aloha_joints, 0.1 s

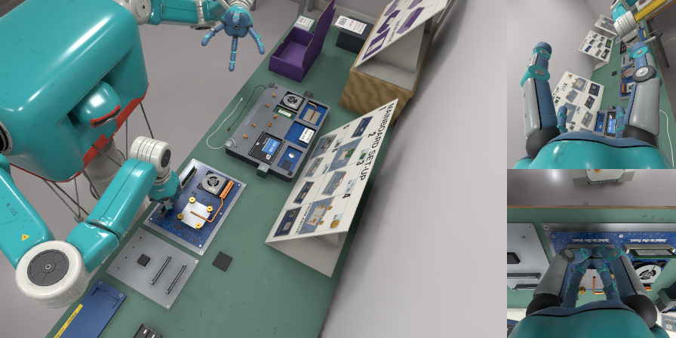R joints 77 43 -75 123 -101 86 -125, 347 -109 41, 3 2 -100, 76 64 4, 5, tips 0 -8 123, 9 0 123, 0 10 124, -10 0 123. L joints 16 57 15 128 -58 55 -119, 380 231 315, 31 -95 -7, -95 -31 5, 126, tips 0 73 123, 73 0 123, 0 -73 123, -73 0 123. Torso joints 382. Base. Camera 661 -440 866, -14 53 -84, 92 37 8
[0.283, 0.999, 0.269, 2.227, -1.010, 0.964, -2.073, 1.00, 0.000, 0.073, 0.123, 0.073, 0.000, 0.123, 0.000, -0.073, 0.123, -0.073, 0.000, 0.123, 1.349, 0.755, -1.307, 2.155, -1.762, 1.510, -2.178, 0.04, 0.000, -0.008, 0.123, 0.009, 0.000, 0.123, 0.000, 0.010, 0.124, -0.010, 0.000, 0.123, 0.382, 0.000, 0.000, 0.000]

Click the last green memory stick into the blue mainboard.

[0.282, 0.999, 0.270, 2.228, -1.010, 0.964, -2.073, 1.00, 0.000, 0.073, 0.123, 0.073, 0.000, 0.123, 0.000, -0.073, 0.123, -0.073, 0.000, 0.123, 1.357, 0.759, -1.299, 2.161, -1.749, 1.516, -2.175, 0.07, 0.000, -0.011, 0.122, 0.012, 0.000, 0.122, 0.000, 0.013, 0.123, -0.013, 0.000, 0.122, 0.382, 0.000, 0.000, 0.000]
